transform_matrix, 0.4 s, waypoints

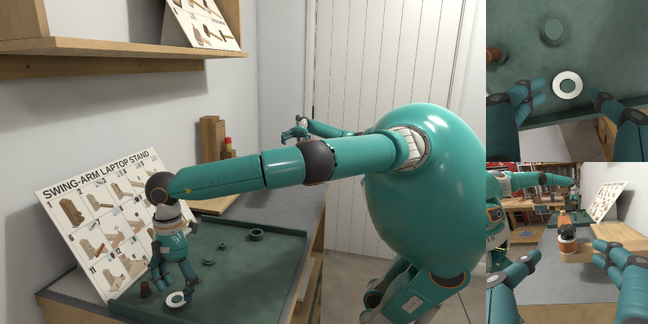R 489 -228 180, -12 98 -17, 99 12 0, 70, tips 0 -44 145, 12 42 147, -12 43 147. L 452 683 48, -1 0 -100, -99 16 1, 57, tips 0 37 145, 12 -37 147, -12 -37 147. Base. Camera 39 1124 510, 45 -85 -29, -89 -46 -3
right matrix: -0.017 0.992 -0.121 0.489 0.165 0.123 0.979 -0.228 0.986 -0.003 -0.166 0.180; gripper: 0.070; thumb: 0.000 -0.044 0.145; index: 0.012 0.042 0.147; middle: -0.012 0.043 0.147
left matrix: -0.157 -0.988 -0.010 0.452 -0.988 0.157 0.001 0.683 0.000 0.010 -1.000 0.048; gripper: 0.057; thumb: 0.000 0.037 0.145; index: 0.012 -0.037 0.147; middle: -0.012 -0.037 0.147
base: 0.000 0.000 0.000

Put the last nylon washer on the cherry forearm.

right matrix: -0.017 0.992 -0.121 0.489 0.165 0.123 0.979 -0.227 0.986 -0.003 -0.166 0.181; index: 0.012 0.043 0.147; middle: -0.012 0.043 0.146
left matrix: -0.158 -0.987 -0.009 0.451 -0.987 0.158 0.001 0.684 0.000 0.009 -1.000 0.026; gripper: 0.056; thumb: 0.000 0.038 0.145; index: 0.012 -0.036 0.147; middle: -0.012 -0.035 0.147
